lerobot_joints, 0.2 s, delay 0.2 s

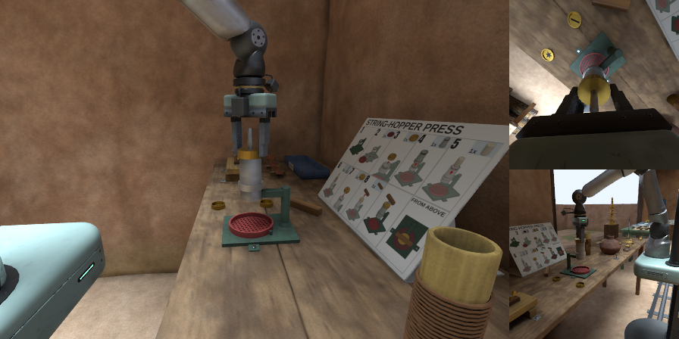R joints -62 21 -29 104 12 57 156, 419 296 964, 0 0 -100, 78 -63 0, 59. Torso joints 457. Base. Camera 382 -229 1052, 9 96 -25, 100 -9 -1
{"j1.pos": -61.6, "j2.pos": 21.2, "j3.pos": -29.2, "j4.pos": 104.4, "j5.pos": 12.2, "j6.pos": 57.3, "j7.pos": 156.3, "grip.pos": 54, "t1.pos": 456.9, "forward.pos": 0.0, "left.pos": 0.0, "turn_left.pos": 0.0}

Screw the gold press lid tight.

{"j1.pos": -61.9, "j2.pos": 21.5, "j3.pos": -29.7, "j4.pos": 104.2, "j5.pos": 12.6, "j6.pos": 57.5, "j7.pos": 159.0, "grip.pos": 67, "t1.pos": 456.9, "forward.pos": 0.0, "left.pos": 0.0, "turn_left.pos": 0.0}
